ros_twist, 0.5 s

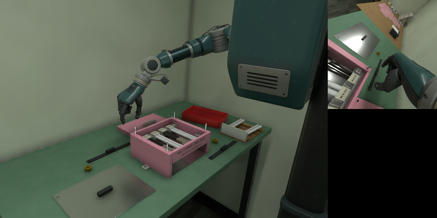R 526 34 952, 10 -2 -99, 5 100 -1, 35, tips 15 12 125, 16 81 126, 6 44 74, -10 40 66, -21 39 60. Camera -114 592 1322, 60 -71 -36, -76 -65 3

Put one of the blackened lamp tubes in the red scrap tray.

twist: {linear: {x: -0.161, y: -0.163, z: 0.008}, angular: {x: -0.04, y: -0.18, z: -0.01}}
gripper: {position: 0.035}
thumb: {thumb_x: 0.000, thumb_y: 0.000, thumb_z: 0.000}
index: {index_x: 0.000, index_y: 0.000, index_z: 0.000}
middle: {middle_x: 0.000, middle_y: 0.000, middle_z: 0.000}
ring: {ring_x: 0.000, ring_y: 0.000, ring_z: 0.000}
little: {little_x: 0.000, little_y: 0.000, little_z: 0.000}
